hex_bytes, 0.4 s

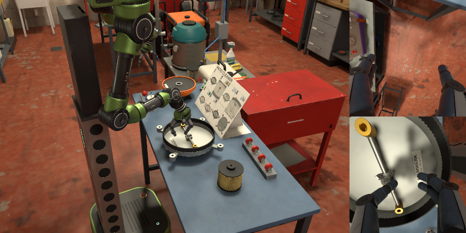R 13 997 1361, -11 99 -3, -98 -11 -16, 42, tips 0 -30 145, 12 29 147, -12 29 147. L -209 943 2172, 6 99 15, -89 12 -44, 126, tips 0 75 145, 12 -74 147, -12 -74 147. Base. Camera 1099, -1 55 84, 100 2 0

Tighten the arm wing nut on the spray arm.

8A56AC7D17FF82170DADA8007FB81380080080080080080080480F7F38047FA8000008008008008008008008008008007FB800802
